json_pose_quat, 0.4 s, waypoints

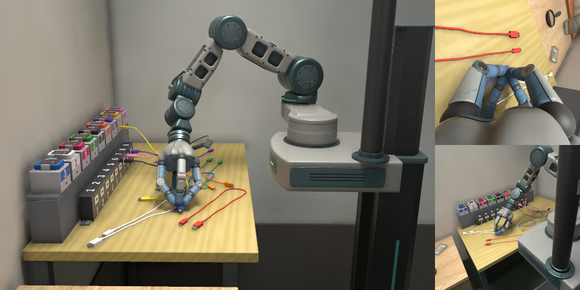R 419 176 30, -5 70 -71, 97 22 14, 10, tips 0 -17 157, 9 0 157, 0 12 157, -10 0 156. Base. Camera 267 1257 479, 5 -96 -27, -100 -5 0
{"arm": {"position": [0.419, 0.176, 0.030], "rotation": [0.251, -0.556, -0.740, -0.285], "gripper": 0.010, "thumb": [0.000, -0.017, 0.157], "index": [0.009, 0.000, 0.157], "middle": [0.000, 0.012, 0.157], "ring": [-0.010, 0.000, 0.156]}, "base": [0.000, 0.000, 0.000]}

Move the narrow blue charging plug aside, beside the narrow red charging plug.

{"arm": {"gripper": 0.025, "thumb": [0.000, -0.022, 0.158], "index": [0.022, 0.000, 0.158], "middle": [0.000, 0.022, 0.157], "ring": [-0.022, 0.000, 0.157]}}
